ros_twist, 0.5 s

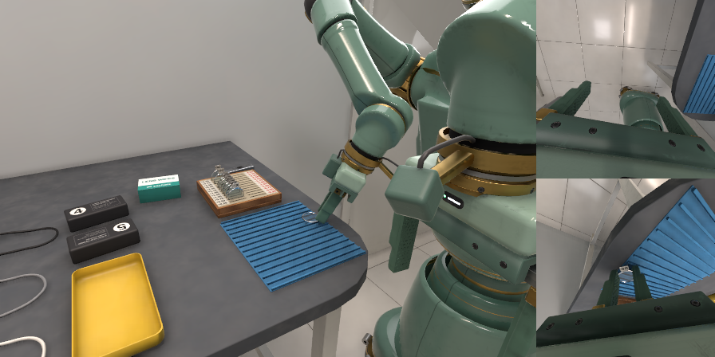R 462 -59 23, 35 -24 -91, 59 81 1, 22. L 532 281 136, 0 0 -100, 0 -100 0, 110. Camera 752 435 358, -30 -86 -42, -94 33 -1

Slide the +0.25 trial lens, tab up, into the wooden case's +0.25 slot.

right_twist: {linear: {x: 0.000, y: 0.001, z: -0.005}, angular: {x: 0.01, y: 0.01, z: 0.00}}
right_gripper: {position: 0.011}
left_twist: {linear: {x: 0.000, y: 0.000, z: 0.000}, angular: {x: 0.00, y: 0.00, z: 0.00}}
left_gripper: {position: 0.110}
